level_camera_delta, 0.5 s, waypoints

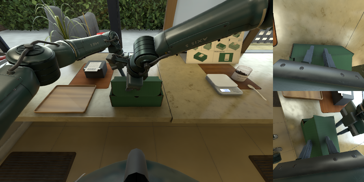R -34 285 367, -28 84 47, 0 -49 87, 44. L -48 347 513, 34 94 -1, 94 -34 -2, 31. Base. Head 0 42. Camera 1337, 0 67 75, 100 0 0

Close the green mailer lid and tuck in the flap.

R501532487476499499524 L500501501499500500500 B500500500
